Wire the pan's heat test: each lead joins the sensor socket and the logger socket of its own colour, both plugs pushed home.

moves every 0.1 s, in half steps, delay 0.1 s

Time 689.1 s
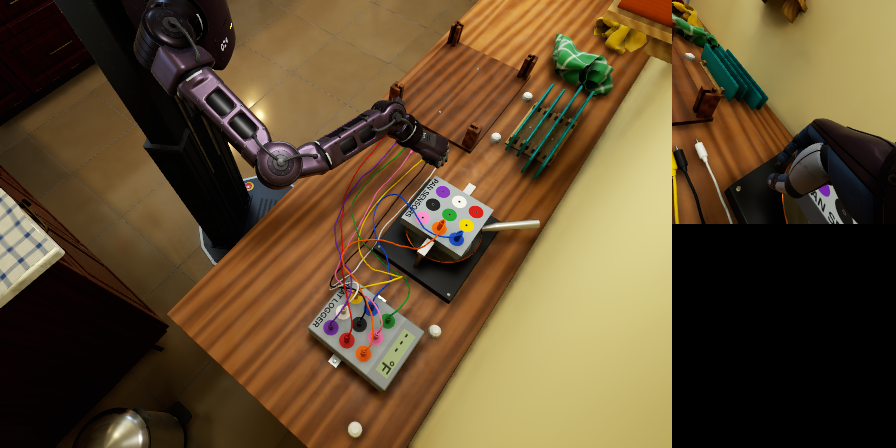C563 R557701403522597509595481473009t512524605i513554605m505536562r492534555l482533550e467664370

R478534548534518497500
R477534550534516497500
R478536548534516494500
R480536547534516494500
R480538547534516497500
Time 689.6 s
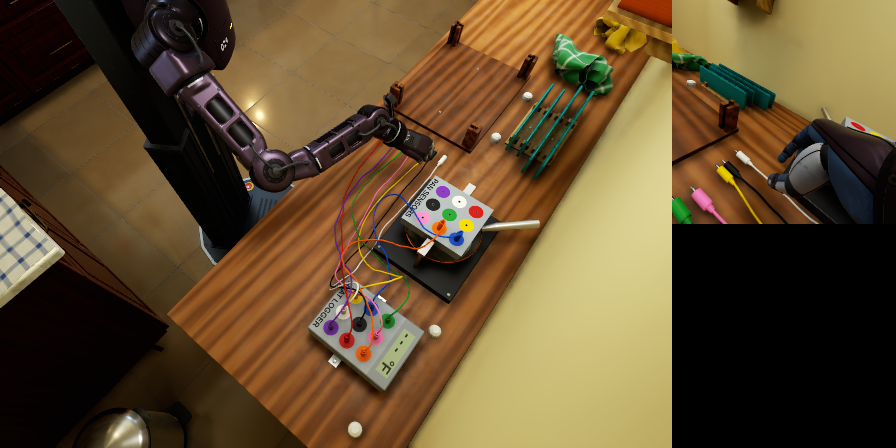C563 R552710416529589535588489454009t512524605i513554605m505536562r492534555l482533550e460676376

R484538546531516497500
R488538541525514497500
R489538537520510497500e484526529
R495538531513506498500
R500532523
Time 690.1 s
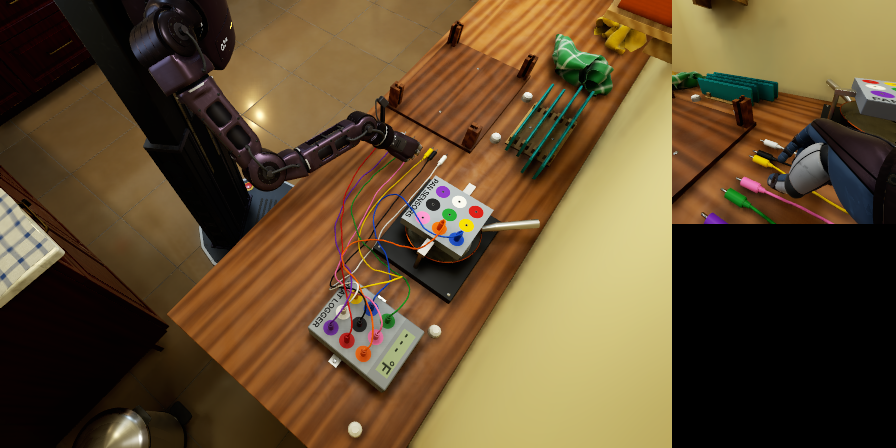C563 R549720427537577552582500443009t512524605i513554605m505536562r492534555l482533550e455684384

R502520513
hold
hold
hold
hold
hold
